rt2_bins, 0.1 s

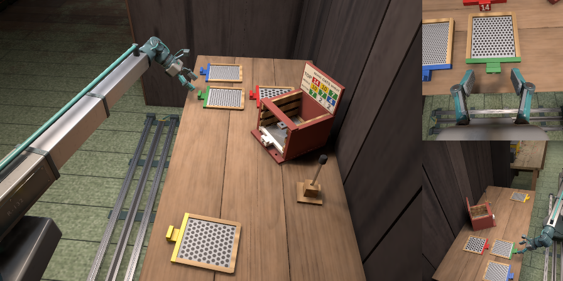R 413 971 77, 71 0 -71, 0 -100 0, 70. Base. Camera 618 -175 868, -8 71 -70, 99 10 -1

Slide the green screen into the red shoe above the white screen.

0 129 128 126 128 129 128 70 128 128 128
